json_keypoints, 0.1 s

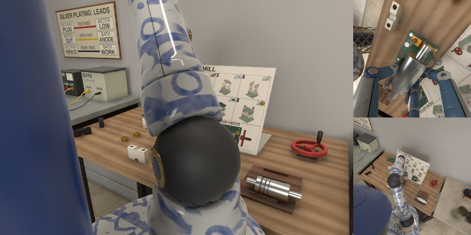R 442 287 131, -16 -3 -99, 99 -1 -16, 27, tips 0 -30 146, 8 15 141, -10 14 141. Base. Camera -167 -131 383, 77 54 -33, 56 -83 -4
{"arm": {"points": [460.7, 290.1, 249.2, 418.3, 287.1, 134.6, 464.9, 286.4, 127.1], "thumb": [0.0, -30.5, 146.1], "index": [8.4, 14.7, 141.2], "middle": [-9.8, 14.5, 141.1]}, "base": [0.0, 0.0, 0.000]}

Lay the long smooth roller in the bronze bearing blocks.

{"arm": {"points": [460.5, 289.7, 252.6, 425.3, 286.7, 136.8, 457.4, 286.2, 131.6], "thumb": [0.0, -6.0, 135.9], "index": [-1.0, -0.5, 132.0], "middle": [1.0, -0.2, 132.6]}}
